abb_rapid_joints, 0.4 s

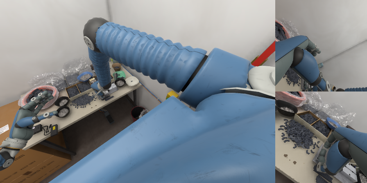R joints 97 -16 -5 78 -2 23 11, 793 -125 21, 8 1 -100, 99 14 8, 0, tips 30 62 176, 33 89 179, 11 71 105, -18 68 93. L joints 92 26 10 89 -74 85 93, 682 175 290, 8 -99 13, -100 -8 -3, 154, tips 26 17 196, 37 -167 199, 7 -168 200, -22 -169 194. Torso joints 408. Camera 85 -43 817, 51 -39 -77, -60 -80 1
T_ROB_R: MoveAbsJ [97.0,-15.5,-5.3,78.1,-1.8,23.1,11.4], vmax, fine, tool0;
T_ROB_R: g_MoveTo 0.0;
T_ROB_R: Set_thumb [29.5,61.6,176.1];
T_ROB_R: Set_index [33.2,89.3,179.0];
T_ROB_R: Set_middle [11.1,70.9,104.6];
T_ROB_R: Set_ring [-18.4,67.9,93.0];
T_ROB_L: MoveAbsJ [92.2,26.0,10.2,88.9,-74.3,85.5,92.7], vmax, fine, tool0;
T_ROB_L: g_MoveTo 153.6;
T_ROB_L: Set_thumb [26.4,17.3,196.4];
T_ROB_L: Set_index [37.1,-167.0,198.5];
T_ROB_L: Set_middle [7.0,-167.6,199.6];
T_ROB_L: Set_ring [-22.1,-168.6,193.6];
Set_torso [407.6];

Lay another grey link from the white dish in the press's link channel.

T_ROB_R: MoveAbsJ [96.9,-15.5,-5.3,78.0,-1.8,23.1,11.4], vmax, fine, tool0;
T_ROB_R: Set_thumb [29.6,64.0,174.8];
T_ROB_R: Set_index [33.7,85.6,177.0];
T_ROB_R: Set_middle [11.1,71.0,104.5];
T_ROB_R: Set_ring [-18.4,68.0,92.9];
